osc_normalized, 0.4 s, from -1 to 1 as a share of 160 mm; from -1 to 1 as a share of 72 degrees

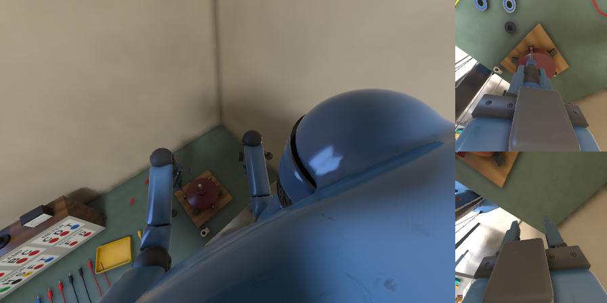R 352 -380 201, 0 0 -100, 75 -66 0, 52. L 477 -66 220, 0 -1 -100, 63 -78 1, 30. Base. Camera 86 -45 951, 44 -35 -83, -62 -78 0

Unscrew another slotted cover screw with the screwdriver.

[0.000, 0.000, 0.000, 0.000, 0.000, 0.000, -0.10, 0.002, 0.014, 0.000, 0.002, -0.005, -0.718, 0.57, 0.000, 0.000, 0.000]
